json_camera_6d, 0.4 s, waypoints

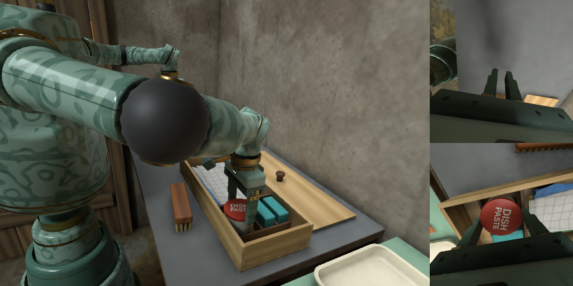R 63 161 606, -4 92 39, -40 -37 84, 79. L -184 -147 1040, -3 92 39, 92 -13 37, 16. Base. Camera 1263, 3 -92 -39
{"right": {"position": [0.063, 0.161, 0.606], "rotation": [-0.915, 0.127, -0.382, -0.401, -0.372, 0.837], "gripper": 0.079}, "left": {"position": [-0.184, -0.147, 1.040], "rotation": [-0.387, -0.367, 0.846, 0.922, -0.128, 0.366], "gripper": 0.016}, "base": [0.000, 0.000, 0.000]}

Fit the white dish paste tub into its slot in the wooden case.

{"right": {"position": [0.063, 0.164, 0.608], "rotation": [-0.910, 0.133, -0.394, -0.414, -0.369, 0.832], "gripper": 0.075}, "left": {"position": [-0.184, -0.147, 1.040], "rotation": [-0.387, -0.367, 0.846, 0.922, -0.128, 0.366], "gripper": 0.016}, "base": [0.000, 0.000, -0.001]}
